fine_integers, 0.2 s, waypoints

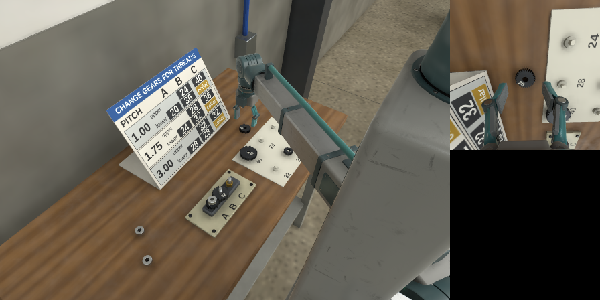R 485 645 55, 0 0 -100, 1 -100 0, 62. Camera -281 200 833, 56 39 -73, 58 -82 1
48534,64493,5477,-31413,-79,-23,6183

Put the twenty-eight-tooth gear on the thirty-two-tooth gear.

48494,64465,4478,-31414,-78,-25,6181
